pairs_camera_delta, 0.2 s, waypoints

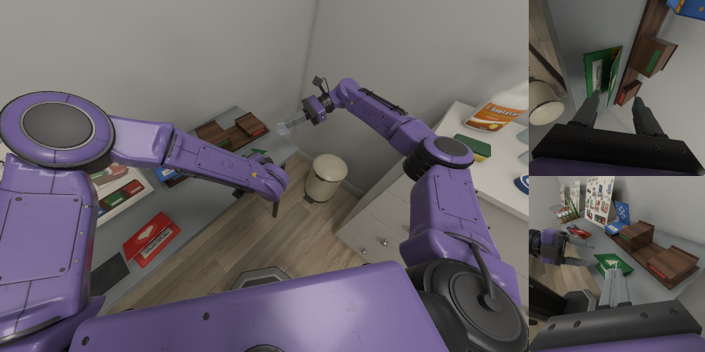R 88 -191 638, -88 42 21, -24 -80 55, 0. L -40 -50 613, -26 -32 91, -43 -80 -41, 57. Base. Camera 575, 0 -56 -83

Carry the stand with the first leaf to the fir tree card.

R: position x=+0 y=+0 z=+0 grip=+1 | L: position x=+0 y=+0 z=+2 rotation rx=-0.1 ry=+0.1 rz=+0.1
